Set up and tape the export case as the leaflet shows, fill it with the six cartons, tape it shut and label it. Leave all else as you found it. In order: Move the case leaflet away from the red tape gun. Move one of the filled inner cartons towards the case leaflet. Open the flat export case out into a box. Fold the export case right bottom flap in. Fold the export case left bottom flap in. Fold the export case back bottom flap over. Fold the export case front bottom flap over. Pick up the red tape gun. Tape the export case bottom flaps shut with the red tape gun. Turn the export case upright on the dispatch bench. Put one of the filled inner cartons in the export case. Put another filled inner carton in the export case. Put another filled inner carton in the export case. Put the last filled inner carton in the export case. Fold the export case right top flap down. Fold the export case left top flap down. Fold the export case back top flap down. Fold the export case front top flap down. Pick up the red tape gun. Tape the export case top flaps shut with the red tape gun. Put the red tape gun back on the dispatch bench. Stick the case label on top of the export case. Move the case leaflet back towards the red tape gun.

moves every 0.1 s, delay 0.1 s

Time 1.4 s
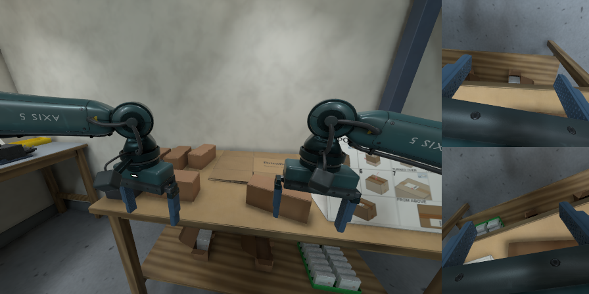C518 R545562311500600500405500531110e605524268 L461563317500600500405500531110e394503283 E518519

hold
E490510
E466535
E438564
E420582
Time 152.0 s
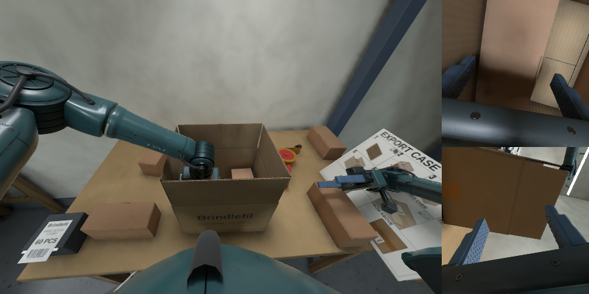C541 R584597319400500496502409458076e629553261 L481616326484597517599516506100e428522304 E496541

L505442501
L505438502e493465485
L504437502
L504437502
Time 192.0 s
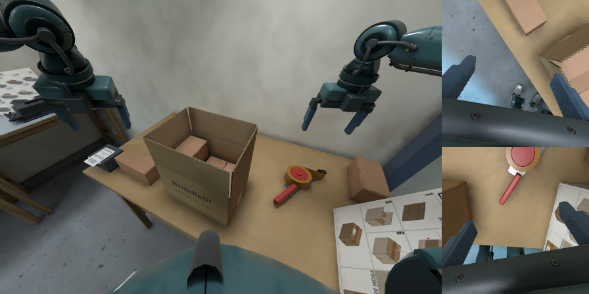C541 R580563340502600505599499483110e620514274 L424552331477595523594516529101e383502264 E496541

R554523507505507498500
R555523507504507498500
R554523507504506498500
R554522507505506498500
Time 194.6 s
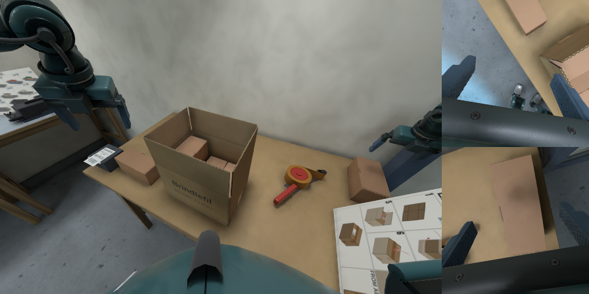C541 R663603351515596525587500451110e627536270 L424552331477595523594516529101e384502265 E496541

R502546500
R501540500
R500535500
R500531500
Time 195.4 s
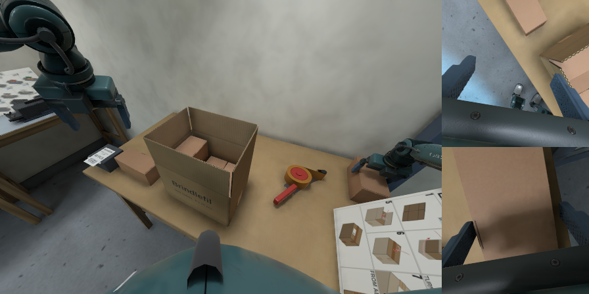C541 R663631351514596525587500450110e623547277 L424552331477595523594516529101e383502264 E496541

R500499500500500500466
hold
hold
hold
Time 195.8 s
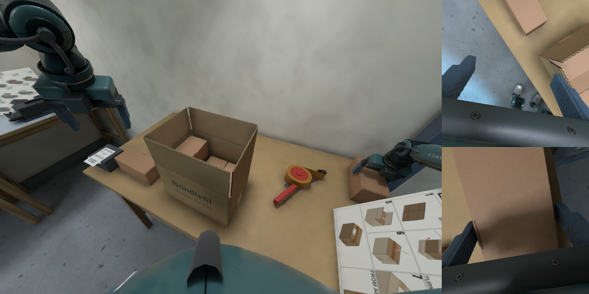C541 R663631351514596525587500450096e623547277 L424552331477595523594516529101e383502264 E496541

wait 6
R501500499
hold
hold
R501486499
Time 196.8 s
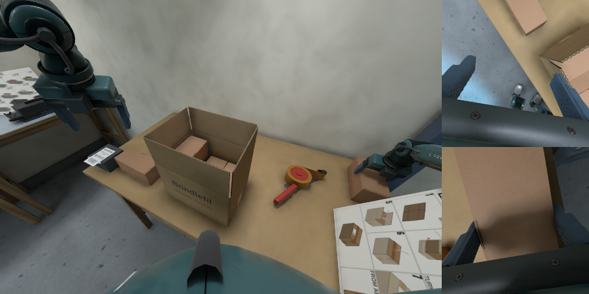C541 R663631351514596525587500450089e623547277 L424552331477595523594516529101e383502264 E496541

R498471499
R483458500
R467453499501500499500
R459453498
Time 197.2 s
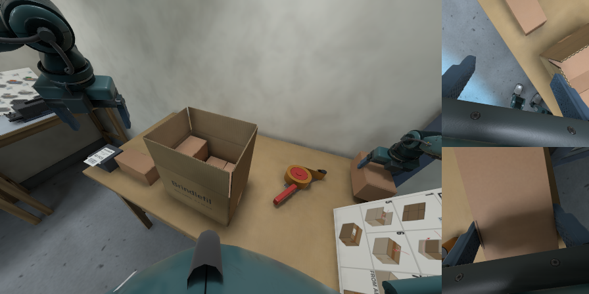C541 R659619350515596525587499450089e626541272 L424552331477595523594516529101e383502264 E496541

R458453498501499499500
R459454498501499499500
R459454499501499499500
R459454498501500499500
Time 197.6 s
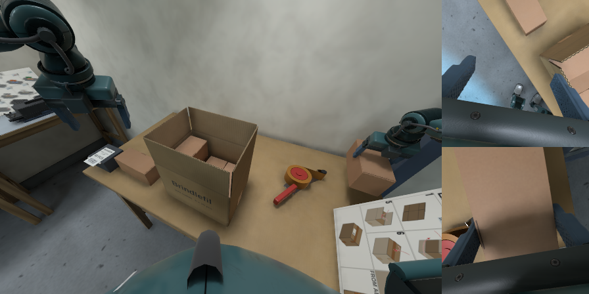C541 R641598349518595526587497451089e631535260 L424552331477595523594516529101e383502264 E496541

R458453498501500498500
R458453498
R456451499501499499500
R454450498500499499500
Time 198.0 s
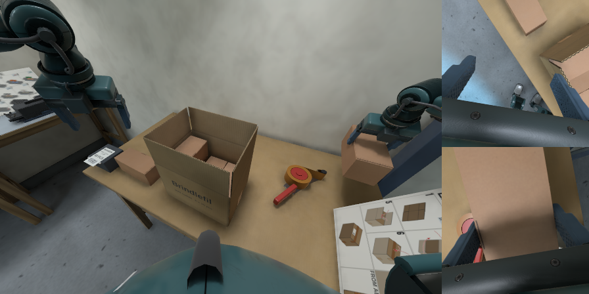C541 R626582348520594527587496450089e631533259 L424552331477595523594516529101e383502264 E496541

R452450497500499498500e493482514
R451452497501499498500e491477515
R451455498501499498500e488475518
R450459497e485473520
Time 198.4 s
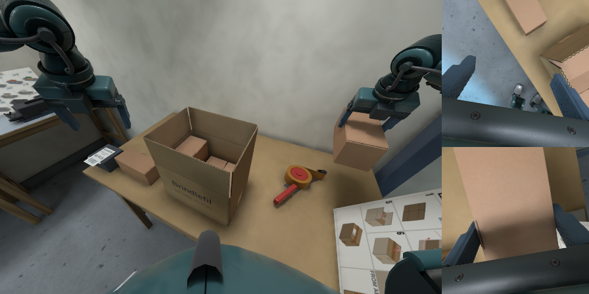C541 R604560346523593528587493451089e627523266 L424552331477595523594516529101e383502264 E496541

R450463497501499498500e483473520
R451466497e481473520
R451469497501499498500e479475521
R451473497e477475520
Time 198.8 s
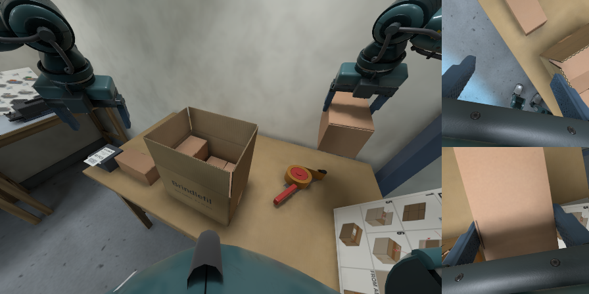C541 R587548345525593528587492451089e622515272 L424552331477595523594516529101e383502264 E496541

R451478496500499498500e475476520
R452481496e473477519
R452484496500500498500
R452487497
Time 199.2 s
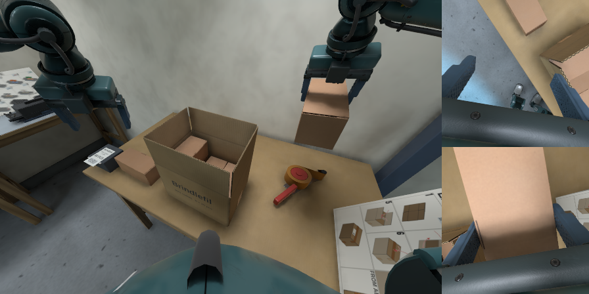C541 R566539344527592528587489452089e611505281 L424552331477595523594516529101e383502264 E496541

R452491497501500499500
R451495496501499499500
R450498496501499498500
R446500495e458486516
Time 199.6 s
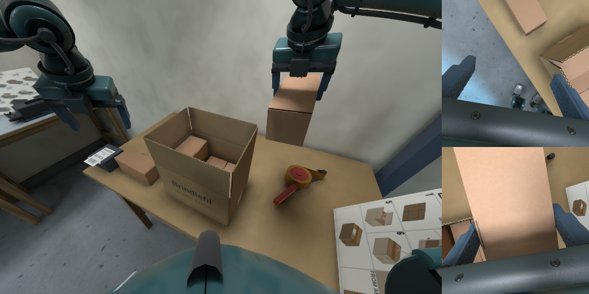C541 R546537342529591529587488452089e598498289 L424552331477595523594516529101e383502264 E496541

R443501496501500498500e453487516
R441501495501499498500e448487513
R441502495500499498500e446488509
R442502495e445492507
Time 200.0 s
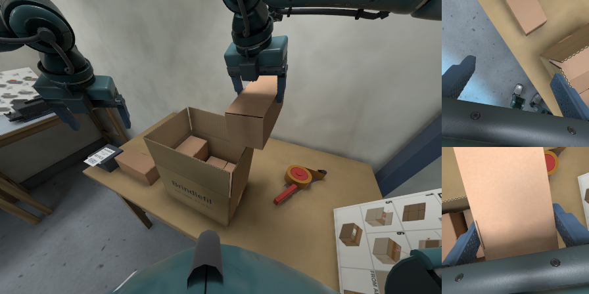C541 R522538340531590530587486452089e578493296 L424552331477595523594516529101e383502264 E496541

R445501496501500498500
R465500497
R487499498
hold
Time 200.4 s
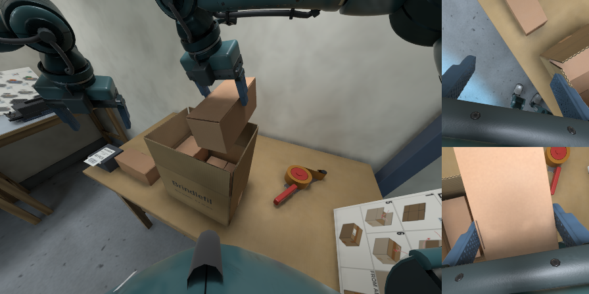C541 R504539339533589530586484452089e558491298 L424552331477595523594516529101e384502264 E496541

hold
hold
hold
hold
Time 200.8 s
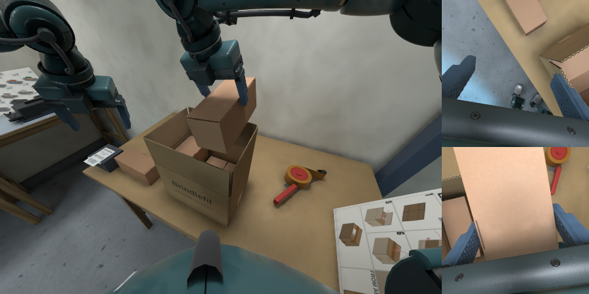C541 R504539339533589530586484452089e558491298 L424552331477595523594516529101e383502264 E496541

R500498500
hold
hold
hold
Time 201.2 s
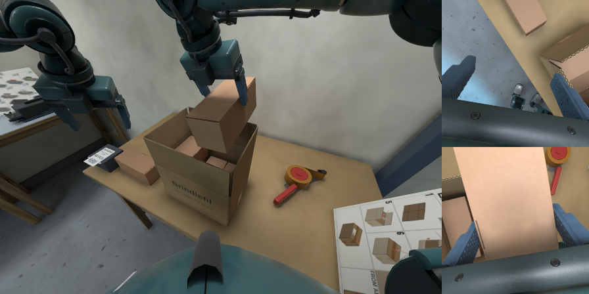C541 R504539339533589530586484452089e557491298 L424552331477595523594516529101e383502264 E496541

hold
R500516498
R500532495500499500500
R498531491
R495521488499500500500
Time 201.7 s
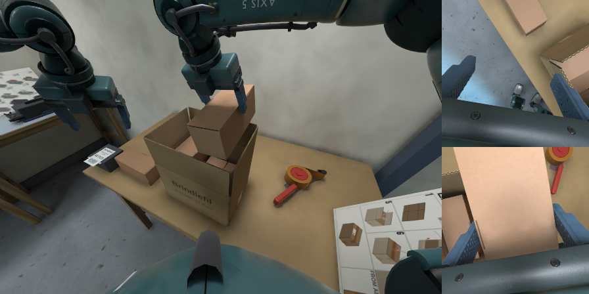C541 R504548338532589531587485453089e558494300 L424552331477595523594516529101e383502264 E496541

R495524490496500502500
R498534497493500503500
R503543505492500504500
R505550509493500503500
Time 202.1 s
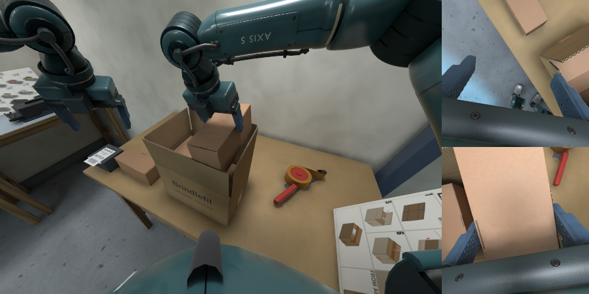C541 R502561336530592525587484454089e560501305 L424552331477595523594516529101e383502264 E496541

R505553506496500502500
R504553502498500501500
R503551499
R504547498e497520507
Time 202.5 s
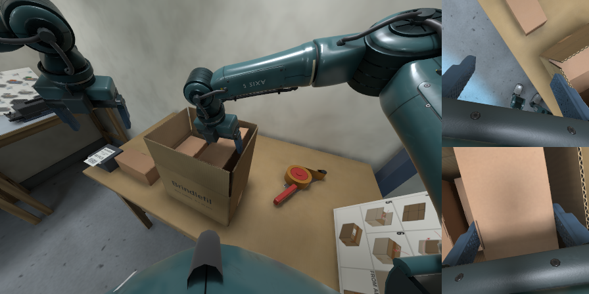C541 R504581338527594520588485455089e561510309 L424552331477595523594516529101e383502264 E496541

R504540498e498516505
R504532497
R504525497
R504520497
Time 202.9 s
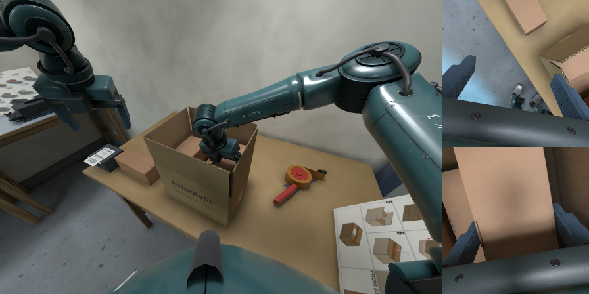C541 R506599337527594519588485455089e560518312 L424552331477595523594516529101e383502264 E496541

R502511498
hold
R501499499
hold
R501500499499501499512
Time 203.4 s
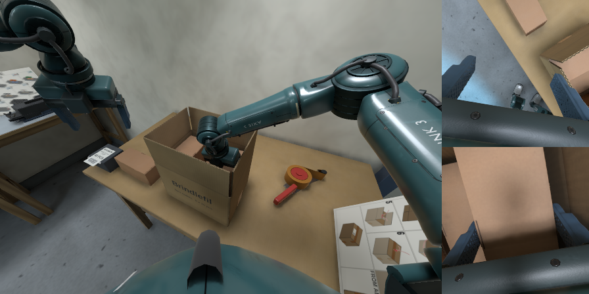C541 R507605337526595520588485455089e560521312 L424552331477595523594516529101e383502264 E496541

hold
hold
hold
R503498497
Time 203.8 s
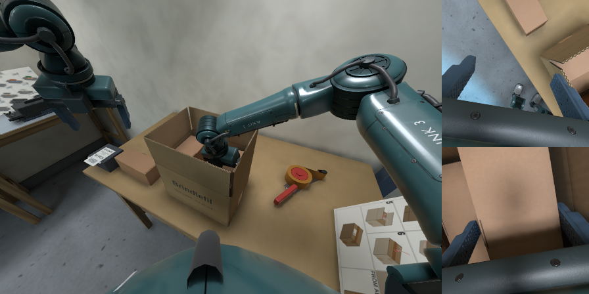C541 R506605337526595520588485455100e560521312 L424552331477595523594516529101e384502264 E496541

R500486495
R496470493
R494454495
R493450499
